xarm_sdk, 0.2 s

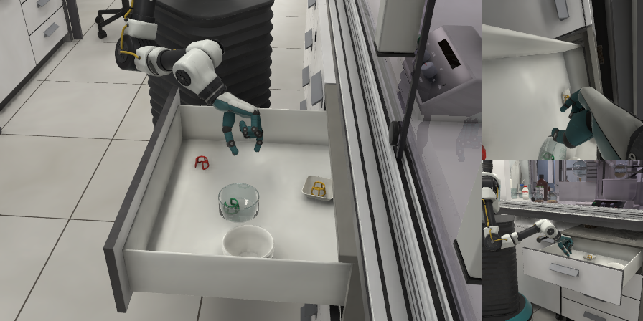R 513 -286 83, 48 -25 -84, 46 89 0, 23, tips 16 20 124, 15 73 125, 7 44 74, -10 40 66, -21 39 60. Camera 1294 -947 776, -63 52 -58, 64 77 -1
arm.set_servo_cartesian([512.8, -285.8, 83.1, 179.9, 33.1, 152.3])
arm.set_gripper_position(202)
arm.move_thumb(15.6, 20.4, 124.4)
arm.move_index(15.3, 72.6, 125.1)
arm.move_middle(6.7, 43.8, 73.6)
arm.move_ring(-10.2, 40.1, 66.1)
arm.move_little(-21.5, 38.8, 59.9)

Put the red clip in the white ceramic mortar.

arm.set_servo_cartesian([496.8, -294.1, 82.7, 180.3, 29.0, 137.5])
arm.set_gripper_position(205)
arm.move_thumb(15.5, 20.2, 124.4)
arm.move_index(15.3, 72.4, 125.1)
arm.move_middle(6.7, 43.8, 73.0)
arm.move_ring(-10.2, 40.1, 66.0)
arm.move_little(-21.0, 39.3, 59.6)
